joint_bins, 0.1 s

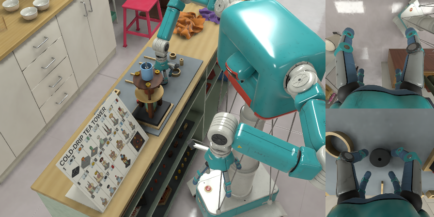R joints 28 81 -73 106 66 -48 40, 292 -467 852, 0 0 -100, 100 0 0, 68, tips 0 -41 123, 41 0 123, 0 41 123, -41 0 123. L joints 58 82 -38 109 98 -105 131, 405 398 1213, 0 0 -100, 0 -100 0, 126, tips 0 73 123, 73 0 123, 0 -73 123, -73 0 123. Torso joints 601. Base. Camera 710 884 2118, -20 -65 -73, -94 34 -5

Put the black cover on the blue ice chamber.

128 126 128 126 127 128 128 138 128 128 128 128 128 128 128 128 128 128 128 128 128 128 128 128 128 128 128 255 128 128 128 128 128 128 128 128 128 128 128 128 128 128 128 128
